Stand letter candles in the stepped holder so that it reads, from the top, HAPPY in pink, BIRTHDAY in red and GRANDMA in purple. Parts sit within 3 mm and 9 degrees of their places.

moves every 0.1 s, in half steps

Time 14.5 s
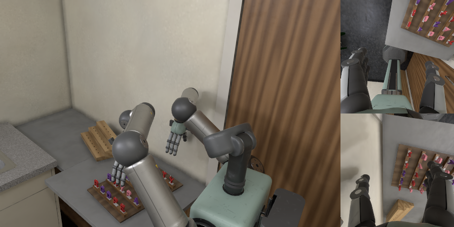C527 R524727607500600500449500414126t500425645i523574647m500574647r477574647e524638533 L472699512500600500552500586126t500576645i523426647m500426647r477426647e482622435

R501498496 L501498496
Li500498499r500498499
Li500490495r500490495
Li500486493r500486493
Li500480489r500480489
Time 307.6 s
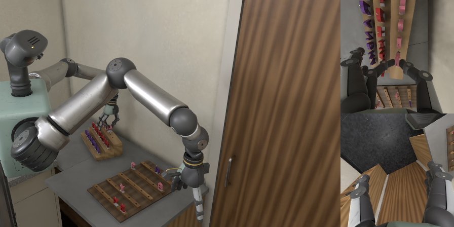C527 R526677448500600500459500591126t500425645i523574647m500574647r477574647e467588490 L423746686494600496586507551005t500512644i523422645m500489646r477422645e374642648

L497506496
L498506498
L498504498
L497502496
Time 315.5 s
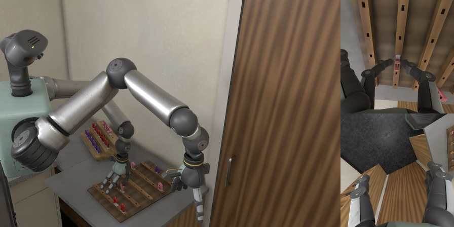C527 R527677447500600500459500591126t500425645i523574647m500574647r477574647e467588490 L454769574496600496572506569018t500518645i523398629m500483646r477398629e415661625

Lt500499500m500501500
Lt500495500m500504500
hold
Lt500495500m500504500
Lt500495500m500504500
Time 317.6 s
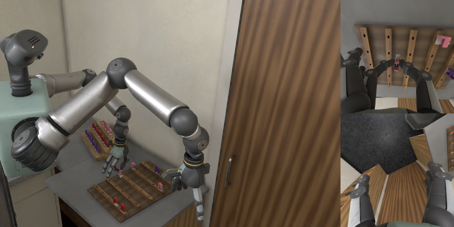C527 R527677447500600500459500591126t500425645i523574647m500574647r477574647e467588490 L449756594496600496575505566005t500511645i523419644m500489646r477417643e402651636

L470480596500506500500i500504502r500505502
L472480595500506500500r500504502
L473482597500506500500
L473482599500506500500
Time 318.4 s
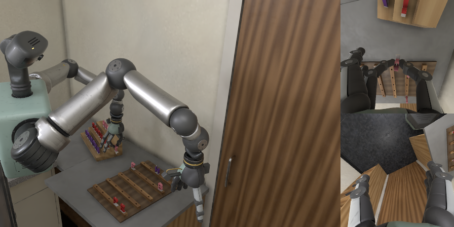C527 R527677448500600500459500591126t500425645i523574647m500574647r477574647e466588490 L437748638496600496581506559005t500511645i523423645m500489646r477422645e376643647

L472482595500504500500
L472484593500504500500
L472484593500506500500e490486502
L474482593500506500500
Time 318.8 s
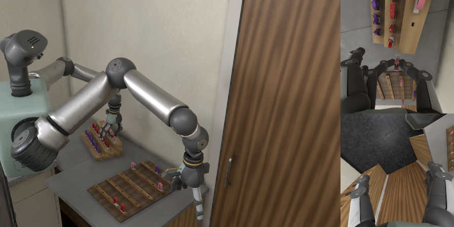C527 R527677448500600500459500591126t500425645i523574647m500574647r477574647e467588490 L432745660496600495583506555005t500511645i523423645m500489646r477422645e370640648

L479486584502506500500
L477490576
L481492562500504500500
L484496551
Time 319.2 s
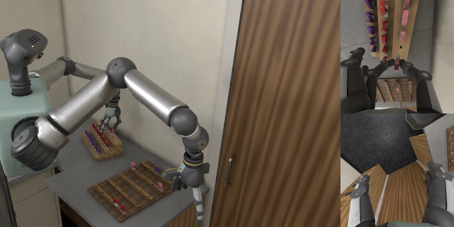C527 R527677448500600500459500591126t500425645i523574647m500574647r477574647e467587490 L427744676496600495585506552005t500511645i523423645m500489646r477422645e370640648

L489502534502502500500
L493506521
hold
L498498500
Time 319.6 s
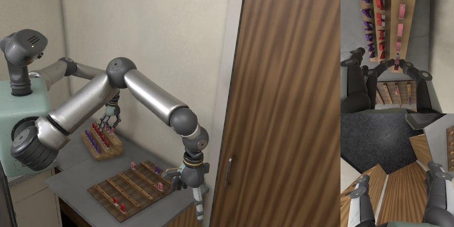C527 R527677448500600500459500591126t500425645i523574647m500574647r477574647e467587490 L426745680496600496585505552005t500511645i523423645m500489646r477422645e372641648

hold
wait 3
L499498494
L499498492
hold
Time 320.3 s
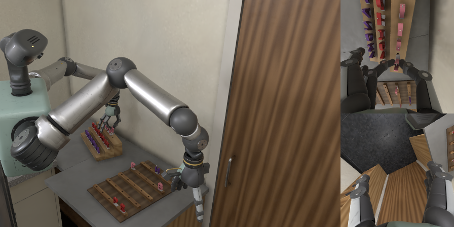C527 R527677448500600500459500591126t500425645i523574647m500574647r477574647e467587490 L426745680496600496585505552005t500511645i523423645m500489646r477422645e372641648

hold
hold
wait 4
L499502496498502502500
L500508498
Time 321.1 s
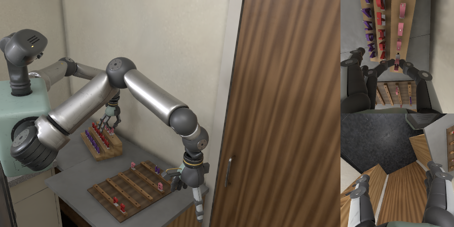C527 R526677448500600500459500591126t500425645i523574647m500574647r477574647e467587490 L426746680495600495586507551005t500511645i523423645m500489646r477422645e373641648

L500508498
L499508496
L497508496
L497506496
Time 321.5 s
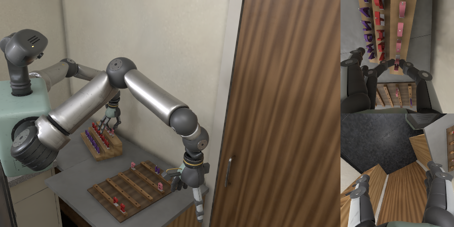C527 R527677448500600500459500591126t500425645i523574647m500574647r477574647e467587490 L426748680495600495586507551005t500511645i523423645m500489646r477422645e374642647

L499504496500500500500
L499502496
L500502498
L498504498
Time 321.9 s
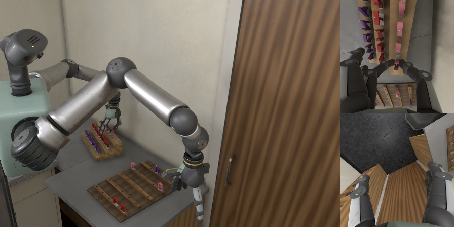C527 R527677448500600500459500591126t500425645i523574647m500574647r477574647e467587490 L427749680495600495586507551005t500511645i523423645m500489646r477422645e375643647

L497506496
L497506496
L497506496
L497506496
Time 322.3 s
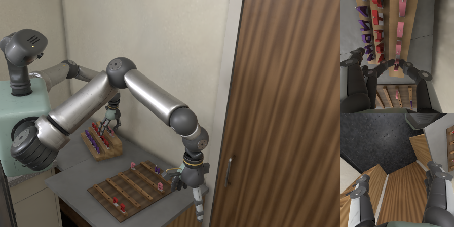C527 R526677448500600500459500591126t500425645i523574647m500574647r477574647e467587490 L426751680495600495586507551005t500511645i523423645m500489646r477422645e375644647

L500506498
L500504498
L499502496
hold
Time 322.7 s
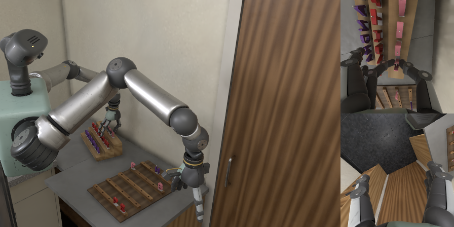C527 R527677448500600500459500591126t500425645i523574647m500574647r477574647e467587490 L426753680495600495586507551005t500511645i523423645m500489646r477422645e376644647

hold
L497498496
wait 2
Lt500495498m500507497
Lt500501500m500501500
Lm500499500
Lt500501500
Lt500501500m500499500
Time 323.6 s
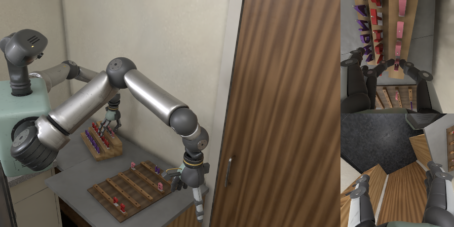C527 R527677448500600500459500591126t500425645i523574647m500574647r477574647e467587490 L426753680495600495586507551008t500513645i523423645m500487646r477422645e376644647

Lt500501500m500499500
Lt500504500m500496500
Lt500504500
Lt500504500i500494497r500494497
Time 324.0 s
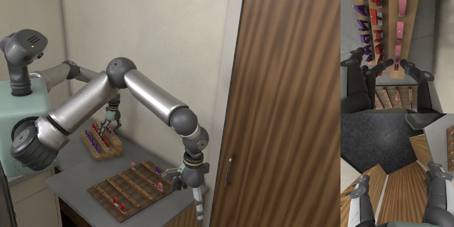C527 R527677448500600500459500591126t500425645i523574647m500574647r477574647e467587490 L426753680495600495586507551014t500516645i523423645m500484646r477422645e376644647

Lt500503500i500486493m500499500r500486492
L499490496i500486492r500484491
L500478498i500487492r500484490
L500462498i500487491r500488492
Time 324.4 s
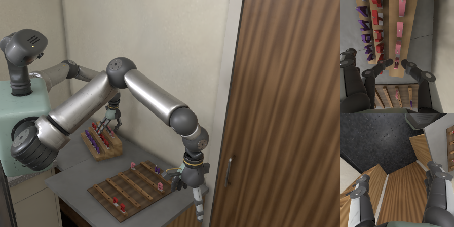C527 R527677448500600500459500591126t500425645i523574647m500574647r477574647e467587490 L427750680495600495586507551017t500518645i523407637m500483646r477404635e375644647

L497448496r500492493
L497432496i500493494
L499414494r500496496
L494406487i500498498r500496496
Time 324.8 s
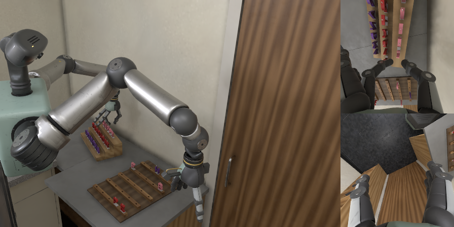C527 R526677448500600500459500591126t500425645i523574647m500574647r477574647e467587490 L426734680495600495586506551017t500518645i523399630m500483646r477402633e371638648

L486406476r500496496e476454500
L476418459e460454500
L467434442e449470500
L462454435e451486499
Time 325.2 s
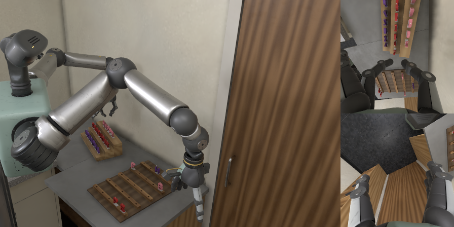C527 R527677448500600500459500591126t500425645i523574647m500574647r477574647e467588490 L421718670495600495586506551017t500518645i523398629m500483646r477402633e359629648

L464472437e455488497
L469486444r500496496e469490497
L475492453e477494497
L480494463e481490497
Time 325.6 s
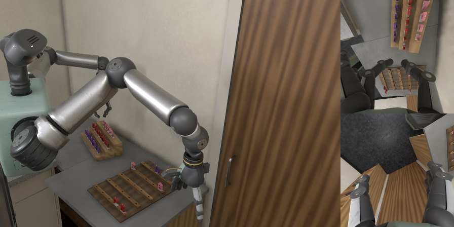C527 R526677448500600500459500591126t500425645i523574647m500574647r477574647e467587490 L414715659495600495586507551017t500518645i523398629m500483646r477402634e349628648

L486498472e490494498
L491496481
Lr500496496
L497498496
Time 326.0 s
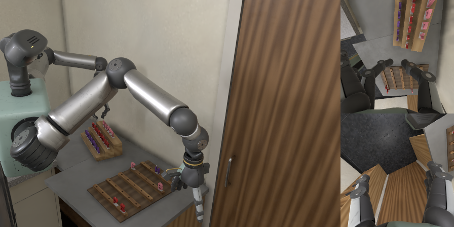C527 R526677448500600500459500591126t500425645i523574647m500574647r477574647e467588490 L413715656495600495586507551017t500518645i523398629m500483646r477403634e347628647

hold
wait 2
Lr500496497
hold
hold
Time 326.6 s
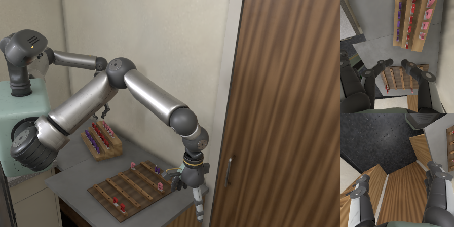C527 R526677448500600500459500591126t500425645i523574647m500574647r477574647e467588490 L413715656495600495586507551017t500518645i523398629m500483646r477401633e347628647

Lr500496496
hold
Lr500496497
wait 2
Lr500499499
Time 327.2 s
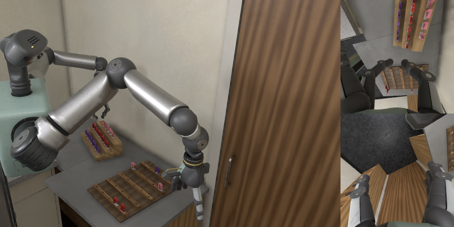C527 R527677448500600500459500591126t500425645i523574647m500574647r477574647e467588490 L413715656495600495586507551017t500518645i523398629m500483646r477398629e347628647

hold
hold
hold
hold
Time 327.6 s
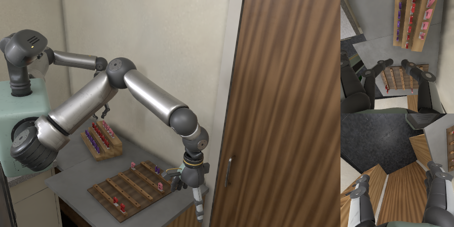C527 R527677448500600500459500591126t500425645i523574647m500574647r477574647e467588490 L413715656495600495586507551017t500518645i523398629m500483646r477397629e347628647

done
